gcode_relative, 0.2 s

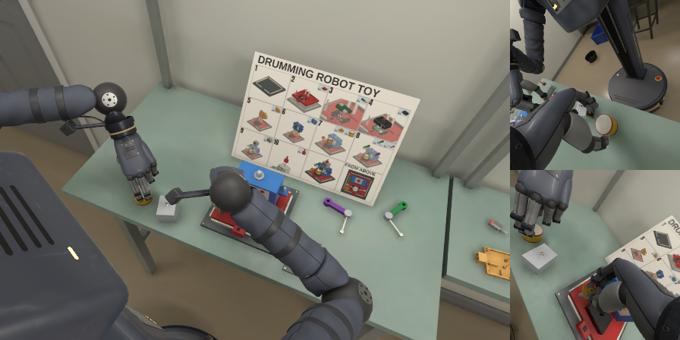R 443 7 886, 1 0 -100, 85 52 1, 3, tips 15 36 124, 24 57 125, 6 50 124, -10 43 56, -22 42 51. L 405 220 864, 0 0 -100, 59 81 1, 59, tips 15 -10 124, 24 -84 126, 7 -84 125, -10 -40 66, -21 -39 60. Base. Camera 65 -207 1591, 56 20 -80, 40 -92 5

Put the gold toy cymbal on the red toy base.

T1 G91 G1 X-0.3 Y-0.6 Z-1.1 A0.0 B0.0 C0.0 S0.0
T2 G91 G1 X0.0 Y0.0 Z0.0 A0.0 B0.0 C0.0 S59.1
